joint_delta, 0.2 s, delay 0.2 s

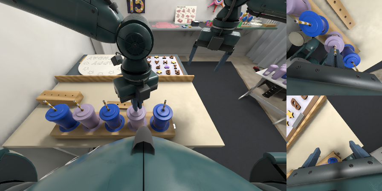R joints 119 48 -103 94 -70 97 -105, 470 -248 1084, 1 1 -100, -50 -87 -1, 94. L joints 133 15 -112 119 126 -68 118, 301 21 1028, -1 3 -100, 50 -86 -3, 6. Torso joints 370. Base. Head 0 48. Camera 108 0 1296, 67 0 -74, 0 -100 0

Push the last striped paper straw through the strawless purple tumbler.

L497501497503495504502502 B500500500 E501500
